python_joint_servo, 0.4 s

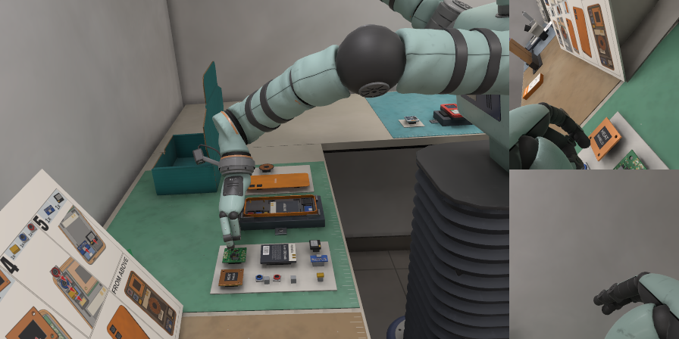R joints 124 76 -68 131 -139 78 -64, 467 -46 448, 40 75 -52, 91 -37 17, 81, tips 13 -10 103, 18 89 104, 3 90 105. L joints 108 36 -117 67 126 -104 172, 610 224 52, 0 0 -100, -1 -100 0, 29, tips 13 -11 91, 13 -69 91, 5 -37 63. Torso joints 193. Camera 514 847 480, 7 -90 -42, -100 -4 -8
right.servo_j([2.172, 1.322, -1.188, 2.287, -2.426, 1.354, -1.116])
right.gripper.move(0.081)
right.move_thumb(0.013, -0.010, 0.103)
right.move_index(0.018, 0.089, 0.104)
right.move_middle(0.003, 0.090, 0.105)
left.servo_j([1.890, 0.620, -2.036, 1.166, 2.198, -1.820, 3.003])
left.gripper.move(0.029)
left.move_thumb(0.013, -0.011, 0.091)
left.move_index(0.013, -0.069, 0.091)
left.move_middle(0.005, -0.037, 0.063)
torso.move(0.193)

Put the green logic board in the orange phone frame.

right.servo_j([2.171, 1.322, -1.188, 2.287, -2.426, 1.352, -1.116])
left.servo_j([1.856, 0.594, -2.033, 1.129, 2.172, -1.796, 2.991])
left.gripper.move(0.030)
left.move_thumb(0.013, -0.010, 0.091)
left.move_index(0.013, -0.069, 0.092)
